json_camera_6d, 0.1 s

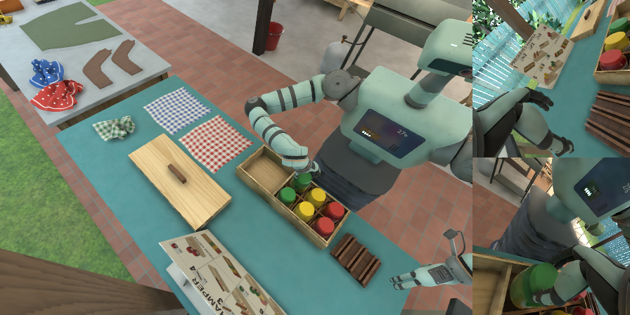R 263 69 857, -6 55 83, 98 -12 15, 48, tips 13 8 105, 19 68 105, 3 70 105. L 482 341 629, -6 55 83, 95 -23 23, 66, tips 13 0 104, 18 -78 105, 4 -78 105. Base. Camera 1646, 7 -55 -83
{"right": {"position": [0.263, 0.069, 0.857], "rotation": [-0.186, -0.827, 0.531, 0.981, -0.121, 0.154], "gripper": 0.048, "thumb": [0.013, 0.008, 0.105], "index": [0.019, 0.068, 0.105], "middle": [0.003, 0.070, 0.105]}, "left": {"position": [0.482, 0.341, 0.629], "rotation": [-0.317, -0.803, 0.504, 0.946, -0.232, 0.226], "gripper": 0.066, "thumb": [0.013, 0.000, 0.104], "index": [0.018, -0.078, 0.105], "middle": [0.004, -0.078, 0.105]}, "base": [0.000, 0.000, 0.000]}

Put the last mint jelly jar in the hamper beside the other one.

{"right": {"position": [0.263, 0.072, 0.860], "rotation": [-0.187, -0.826, 0.532, 0.980, -0.122, 0.155], "gripper": 0.033, "thumb": [0.016, 0.048, 0.093], "index": [0.017, 0.042, 0.098], "middle": [0.004, 0.055, 0.101]}, "left": {"position": [0.482, 0.341, 0.629], "rotation": [-0.317, -0.803, 0.504, 0.946, -0.232, 0.226], "gripper": 0.066, "thumb": [0.013, 0.000, 0.104], "index": [0.018, -0.078, 0.105], "middle": [0.004, -0.078, 0.105]}, "base": [0.000, 0.000, 0.000]}
